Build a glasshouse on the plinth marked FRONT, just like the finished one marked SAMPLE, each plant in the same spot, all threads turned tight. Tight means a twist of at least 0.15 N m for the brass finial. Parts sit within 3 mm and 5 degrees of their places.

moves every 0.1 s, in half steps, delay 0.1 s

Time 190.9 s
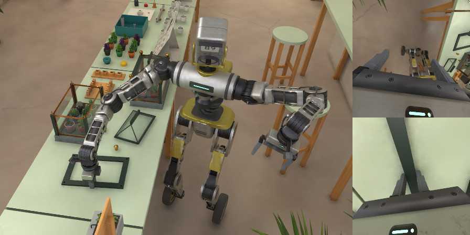C542 R412831502500600500508500600027e432760570 L591738459476597510412474540110e644705510

R499460502
R499438506503502499500
R496414511503506499500
R492398518503508499500
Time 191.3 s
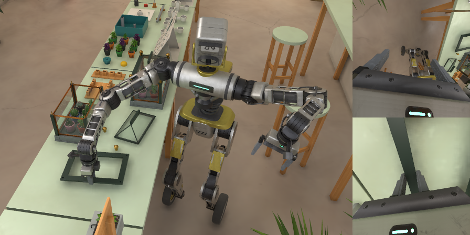C542 R412821503499600499510501600027e430757572 L591738459476597511412474539110e644705510

R489390528503510499500
R486384533503514499500
R485380535503516499500
R483382539503516499500
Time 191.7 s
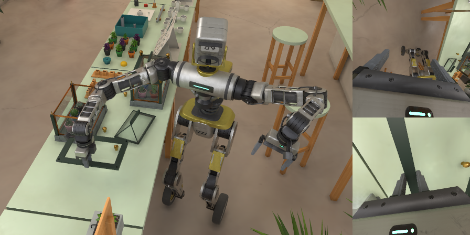C542 R409797509499600499519501598027e425749579 L591738459476597511412474540110e644705510

R479394546503518499500
R473410556503524499500
R468436569501530498500
R463460578500534500500
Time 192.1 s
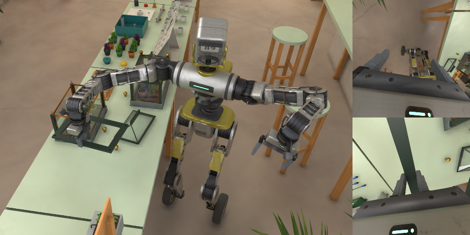C542 R404776520499600500535501594027e421740586 L591738459476597511412474539110e644705510

R461482586503536499500
R460492588503536499500
R459496589503536499500
R459498589504538497500
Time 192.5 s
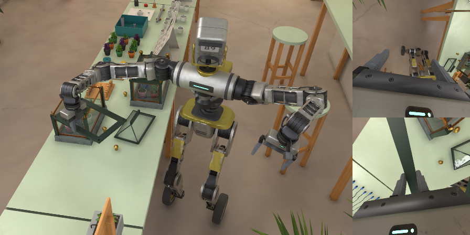C542 R395772538499600499559502580027e419738602 L591738459476597511412474540110e644705510

R459498589504538497500
R459498589503538499500
R459496589503538499500
R460496588504536497500
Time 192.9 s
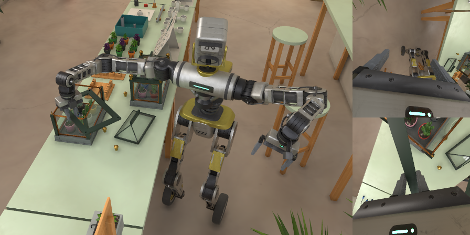C542 R386772558499600500580501559027e420736617 L591738459476597511412474539110e644705510

R460498588504536497500
R459498589502538497500
R459498589501538498500
R460498588501538498500
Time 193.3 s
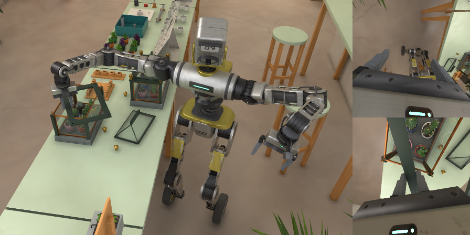C542 R376772577500600500594500534027e423733629 L591738459476597511412474540110e644705510

R460496588503538499500
R460496588501538498500
R463500587501538498500
R465504583502536497500
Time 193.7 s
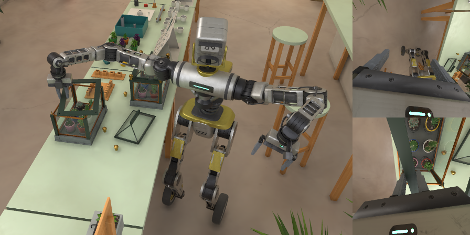C542 R367772597500600501600500505027e426730636 L591738459476597510412474539110e644705510

R469512567501528498500
R478520547501520498500
R489522528501512498500
R498520512501506498500
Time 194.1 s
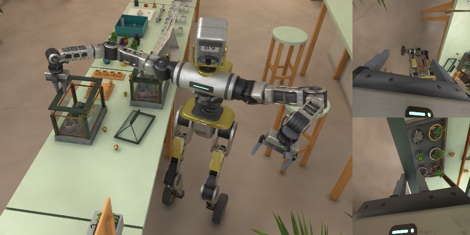C542 R361776610500600501599500485027e427729638 L591738459476597510412474540110e644705510

R500510504
R502500501
hold
R503496499497500496500
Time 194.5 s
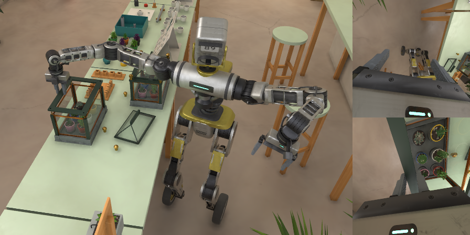C542 R360779611500600502599500484027e427729638 L591738459476597510412474540110e644705510

hold
hold
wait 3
R504498500
hold
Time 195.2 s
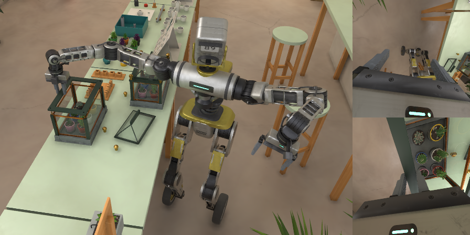C542 R360779611500600501599500484027e427729638 L591738459477597510412474540110e644705510

hold
R503496499
hold
R503498499499500497500
R500504500497500496500
R500508500
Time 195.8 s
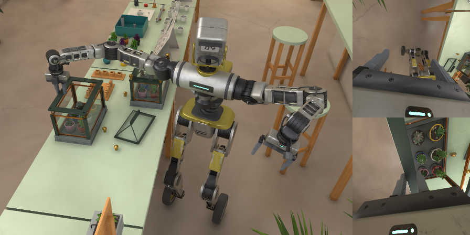C542 R361779611501600500599499484027e427729638 L591738459477597510412474540110e644705510

R503508499
R503508499
R502508501
R502508501
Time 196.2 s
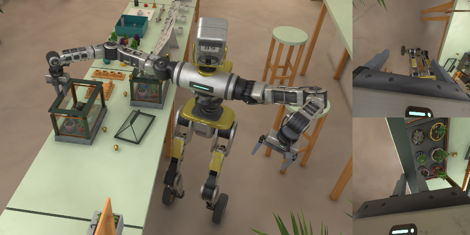C542 R361781611501600500599499484027e427729638 L591738459476597510412474540110e644705510

R502508501
R503508499
R503508499
R503508499499500497500
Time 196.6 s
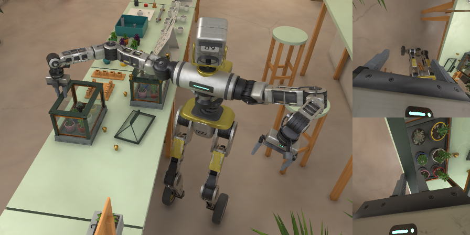C542 R361784611501600500599499484027e427729638 L591738459476597510412474540110e644705510

R502506501
R502506501
R503506499
R503504499
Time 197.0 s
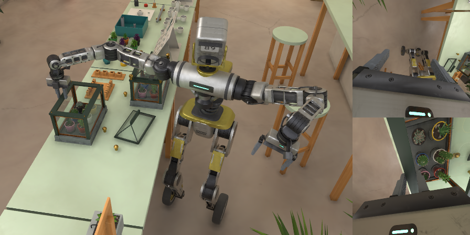C542 R361786611501600500599499484027e427729638 L591738459476597510412474540110e644705510

hold
hold
R500498500499500497500
hold
hold
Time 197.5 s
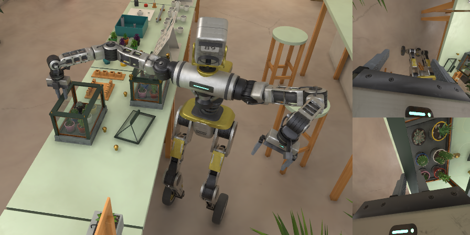C542 R361786611501600500599499484027e427729638 L591738459476597510412474540110e644705510

hold
R502500501500500500515
hold
R500500500
hold
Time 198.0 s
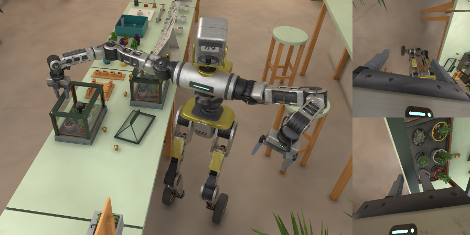C542 R361786611501600500599499484042e427729638 L591738459476597510412474540110e644705510

hold
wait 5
R498494499
R500484500498498499500
R504468500498492499500
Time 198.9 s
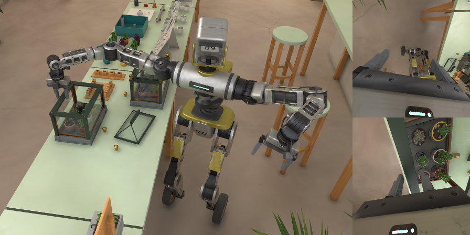C542 R360786611501600500599499484042e427729637 L591738459476597510412474540110e644705510

R509458500502482501503
R520460497504460500500
R532470495504440500500
R540484490506422501500
